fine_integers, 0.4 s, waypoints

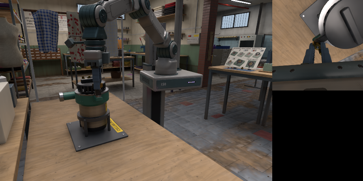R 510 -480 217, 0 0 -100, -96 30 0, 14. Base. Camera 1102 -508 355, -93 26 -27, 28 96 -1
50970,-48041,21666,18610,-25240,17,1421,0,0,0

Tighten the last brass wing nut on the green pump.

50975,-48054,21850,18514,-25300,22,3021,4,0,-4
